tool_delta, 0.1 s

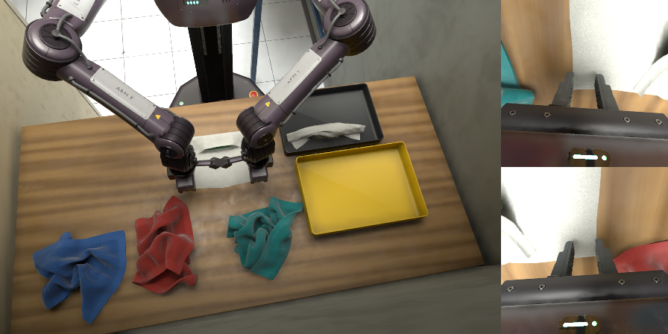R -150 984 296, 0 100 0, 15 0 -99, 30. L 47 984 325, 1 100 0, -15 0 99, 30. Base. Camera 1012, 3 94 33, 100 -3 0

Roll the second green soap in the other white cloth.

R499499505 L500501504
